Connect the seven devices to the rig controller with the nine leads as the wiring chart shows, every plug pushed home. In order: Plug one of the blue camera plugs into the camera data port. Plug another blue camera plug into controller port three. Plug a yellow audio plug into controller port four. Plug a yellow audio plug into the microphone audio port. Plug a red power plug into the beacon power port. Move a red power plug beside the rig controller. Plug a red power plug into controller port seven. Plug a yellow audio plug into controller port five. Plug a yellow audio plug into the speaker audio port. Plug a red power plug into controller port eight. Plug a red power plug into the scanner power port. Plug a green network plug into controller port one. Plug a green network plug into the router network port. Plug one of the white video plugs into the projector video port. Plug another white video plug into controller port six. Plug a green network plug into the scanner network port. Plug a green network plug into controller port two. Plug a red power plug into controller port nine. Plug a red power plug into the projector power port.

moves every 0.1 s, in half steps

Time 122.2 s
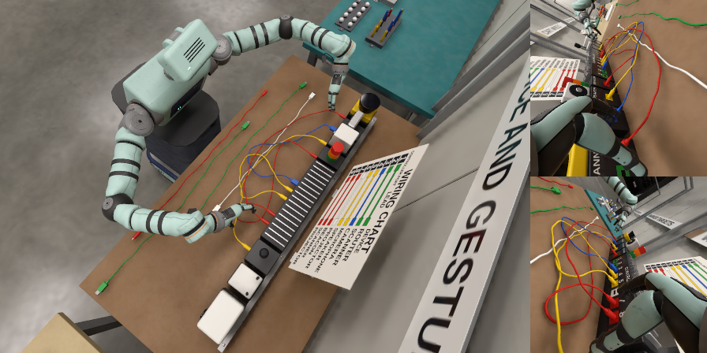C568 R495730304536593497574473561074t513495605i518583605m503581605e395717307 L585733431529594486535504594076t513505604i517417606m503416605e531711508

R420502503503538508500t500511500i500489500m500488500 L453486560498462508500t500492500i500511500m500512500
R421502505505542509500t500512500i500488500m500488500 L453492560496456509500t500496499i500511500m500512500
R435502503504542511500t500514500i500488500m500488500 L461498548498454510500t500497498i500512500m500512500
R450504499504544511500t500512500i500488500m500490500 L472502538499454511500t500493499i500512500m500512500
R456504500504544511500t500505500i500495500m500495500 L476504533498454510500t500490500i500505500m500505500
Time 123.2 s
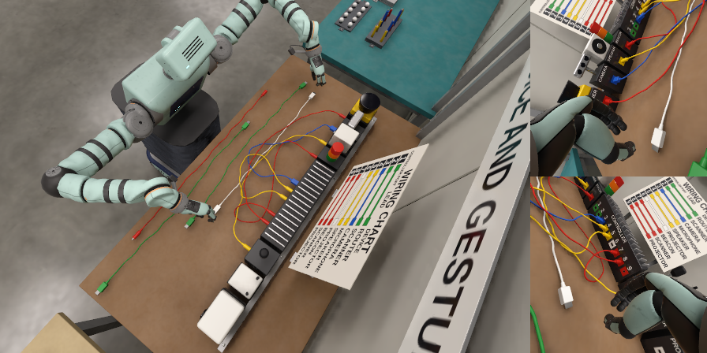C568 R462733304508598484598489482013t514528602i518552604m503555604e362695319 L567733455518598504449506586018t513477603i517448604m503445604e505692534

R452508500505544509500t499492502i500506502m500503501 L474508537499454511500t499502501i500494501m500498501
R447518500503542508500 L469520539498456510500e469482510
R446528502502538510500 L468528540498460508500
R455528502503530508500i500502500 L475526535499468506500t500501500m500499500
R467522500502522505500 L482522525500478504500
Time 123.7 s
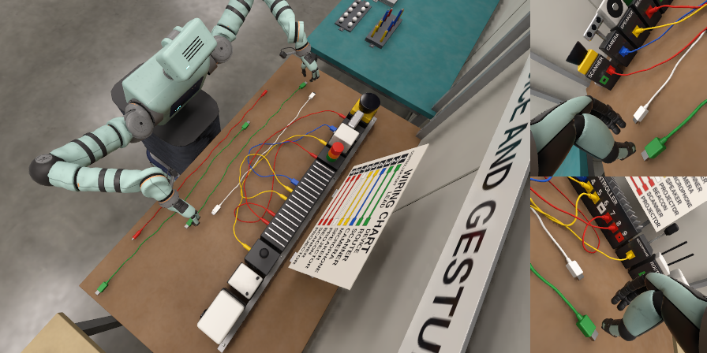C568 R449739304495599486585497448024t512521604i518558605m503558605e357689325 L559739465508599507420502560023t513479604i517442605m503443605e495685537

R482510501501512503500 L490512513501488503500
hold
hold
R501508503 L494506499500508500500
R504518506502498501500 L489516495500514500500
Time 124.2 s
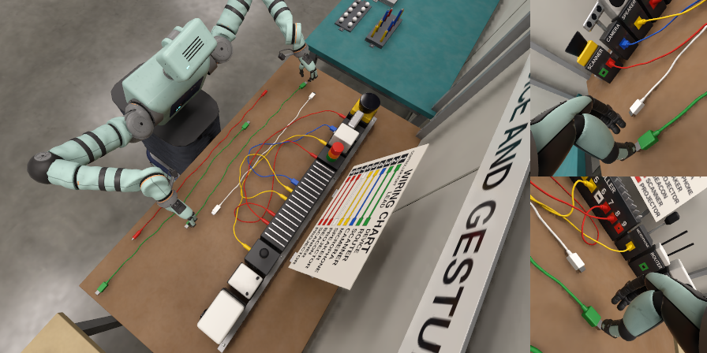C568 R447742304493599487582498443025t512520604i518558605m503558605e356688326 L558742467507599508418501558024t513479604i517442605m503442605e494684537

R505528509 L486526492500520500500
R505536509500498500500 L486534492500522500500
R502536505 L489536495500516500500
R501530503 L495532498
R499522502 L497522501500502500500
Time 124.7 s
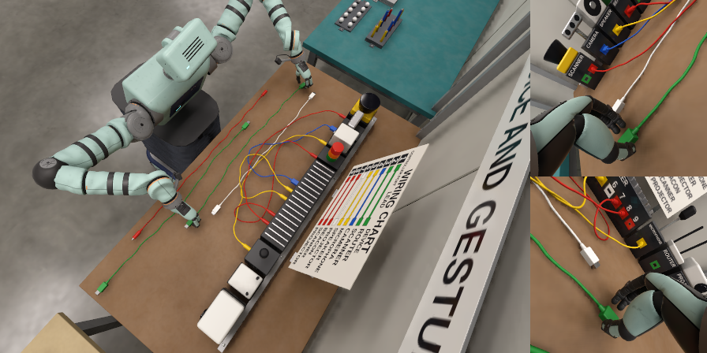C568 R449751305493599487583499445025t512520604i518558605m503558605e359691323 L555751465508599507428501569024t513479604i517442605m503442605e495686537

R497512501 L497512501
R497502501
hold
L499498502
hold
Rt500502500i500498500m500498500 Lt500497500i500502500m500503500
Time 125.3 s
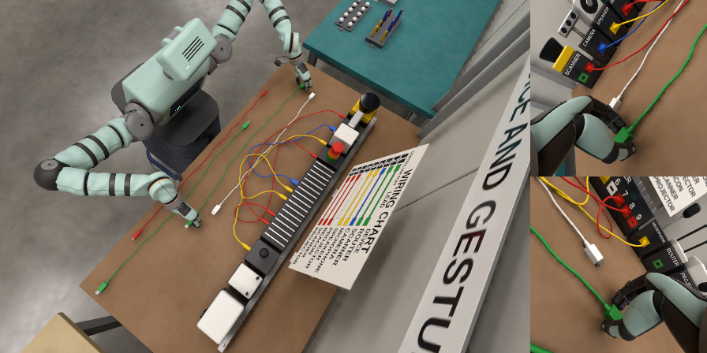C568 R449753306493599487583499445025t512520604i518558605m503558605e359692322 L555753465508599507428501569024t513479604i517442605m503442605e496686537

Rt500504500i500496500m500495500 Lt500495500i500504500m500505500
Rt500504500 Li500505500m500505500
Rt500504500i500495500m500495500 Lt500496500i500505500m500505500
Rt500503500i500495500m500495500 Lt500496500i500505500m500505500
Rt500499500i500495500m500499500 Lt500501500i500506500m500500499
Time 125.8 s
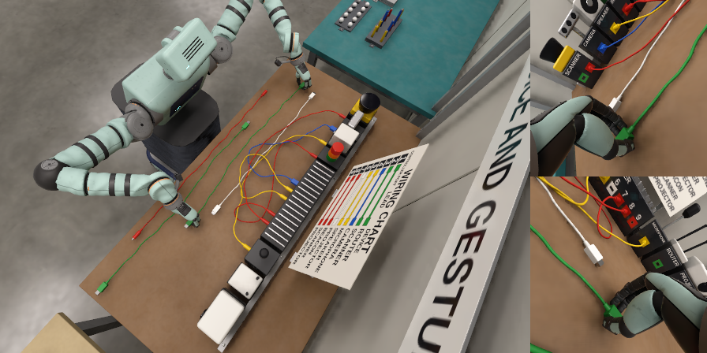C568 R449753305493599487583499445016t513524604i517553606m503552606e359692322 L555753465508599507428501569015t513475605i517447606m503448606e496686537

R497500501i500495500m500501500 Lt500496499i500503499m500501499
Rt500503499i500498499m500498499 Lt501490497i500505498m500503498
Rt501510498i500496498m500496499 Lt501484495i500507497m500505498
Rt502515496i500493497m500494498 Li500508497
Rt501515496i500492497 Li500509497m500506498
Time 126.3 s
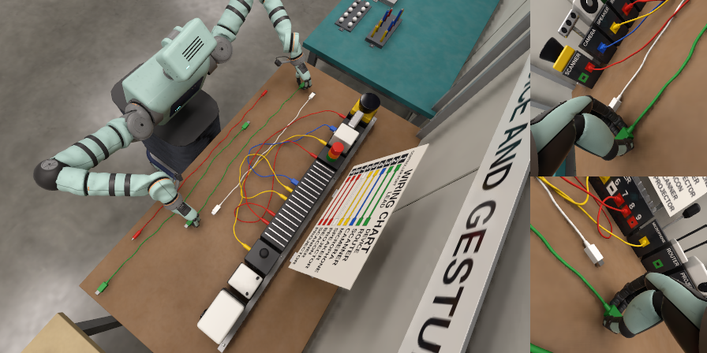C568 R449753305493599487583499445014t513525604i518552605m503551605e359692322 L555753465508599507428501569013t513474604i518448605m503448605e496686537

hold
hold
hold
R500486504499494502500 L495484498500506500500
R505472509499486502500 L493470492500510500500
R513452510500476500500 L492450479498516499500
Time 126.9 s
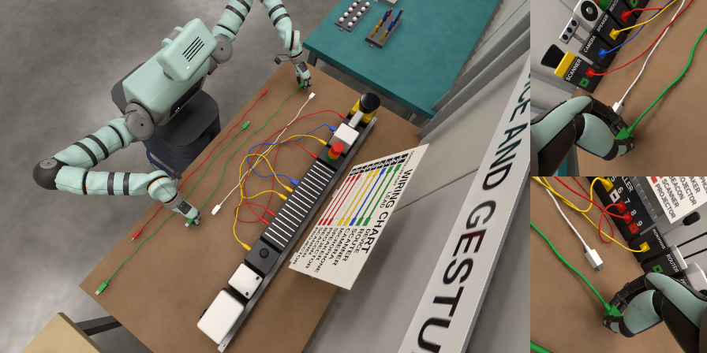C568 R450749307493599486587499451013t513526604i518551605m503551605e359691323 L555749463508599507432501573013t513474604i518448605m503448605e495686537

R525438512500464500500 L491438461498522499500
R542432508498448499500 L495432434500526500500
R553436504498438499500 L499436416500528500500
R551454504498432499500 L500454419500528500500
R543474502498432499500 L500474432501526498500
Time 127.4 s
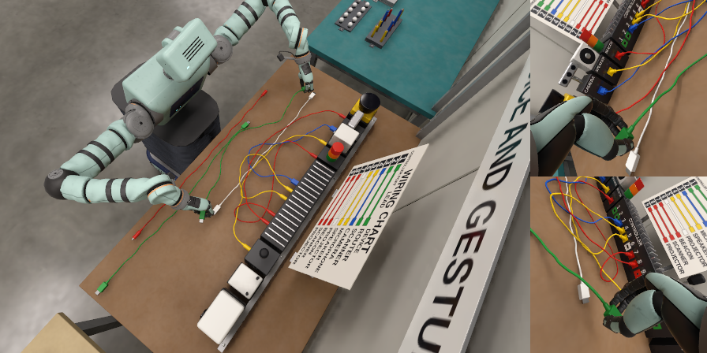C568 R462734308501599484600499503013t513526604i518551605m503551605e364697317 L554734444510599505452500588013t513474604i518448605m503448605e509694532

R534488502498436499500 L498486442499530497500
R531496503498440499500e551540470 L498494446498534499500
R531498503498446499500e556536473 L500498447498540499500e550536453
R534498502498454499500 L500498447501548498500
R534498502498460499500 L500496447501554498500
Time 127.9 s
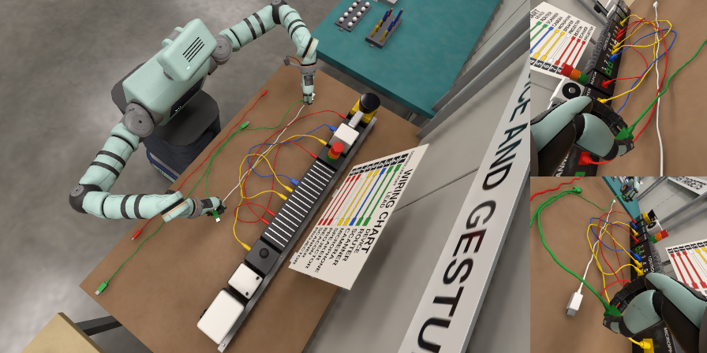C568 R472734309510598486585499552013t513526604i518551605m503551605e377707310 L554733429512599501489500599013t513474604i518448605m503448605e523705520

R531498503498466499500 L500498447498558499500
R533496504497470501500 L498498446498562499500
R536496503497472501500 L498498446499562497500
R539496502498472499500 L499496440499556497500
R539494502498472499500 L499492436501550498500
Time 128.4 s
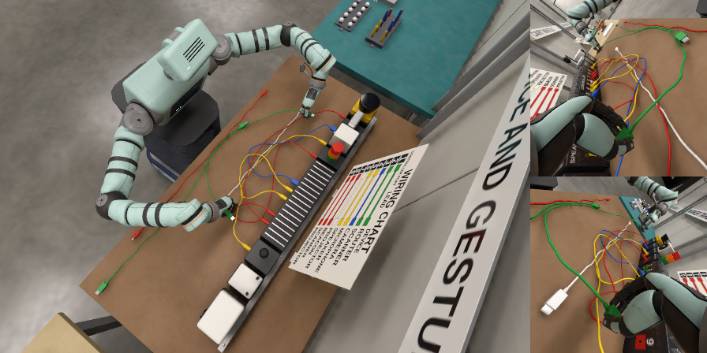C568 R483733309514598488567500575013t513526604i518551605m503551605e394713307 L555733412511599494544501590013t513474604i518448605m503448605e534714500

R533492504500476500500 L499492445501538498500
R524492505500482500500 L499494460501524498500
R512494503498490499500 L498494481499510497500
Rm501494498 L497494497498502499500
hold
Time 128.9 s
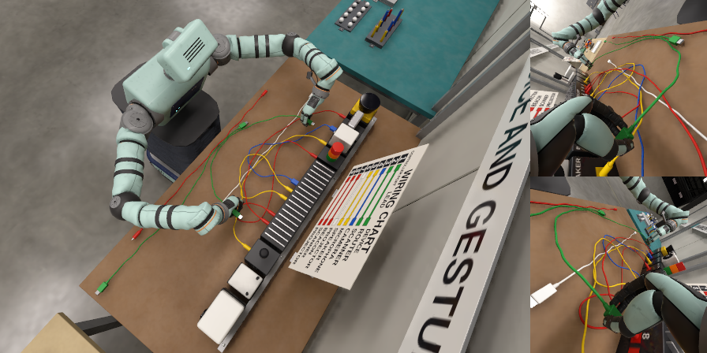C568 R488733309515598489557500582013t513526604i518551605m503551605e403715307 L555732405510599492558500582013t513474604i518448605m503448605e537715487

hold
hold
hold
hold
L500498504
hold
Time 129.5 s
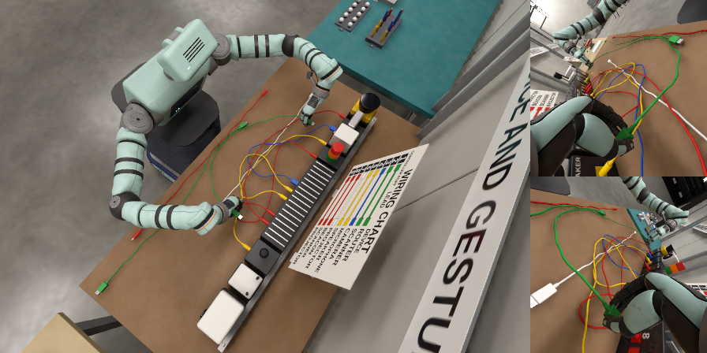C568 R488733309515598489558500582013t513526604i518551605m504551606e403715307 L555732405510599492558500582013t513474604i518448605m503448605e537715487

R497496501500498500500 L499496502
hold
hold
B501497500
B505486501
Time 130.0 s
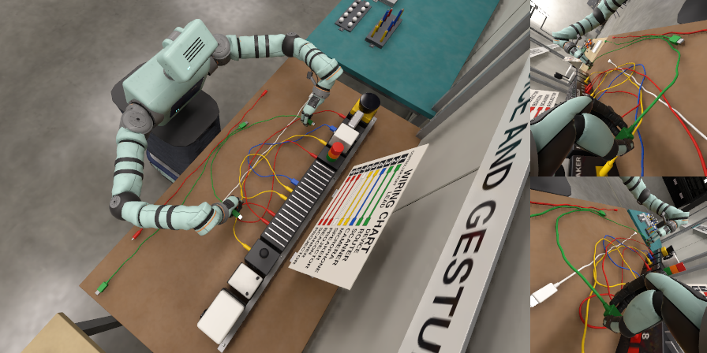C568 R487732309515598489557500582013t513526604i518551605m504551606e403715307 L555732404510599492558501582013t513474604i518448605m503448605e537715486

B510472501
B514460501
B516452502
B518447502
B518447502
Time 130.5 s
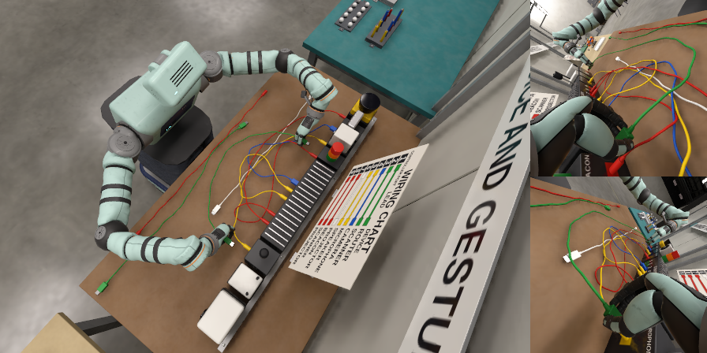C568 R481733284515598490556500583013t513526604i518551605m504551606e398715284 L548732380510599492557500582013t513474604i518448605m503448605e530715464

B516453501
B513462501
R500494509 B509474501
B504488500
hold
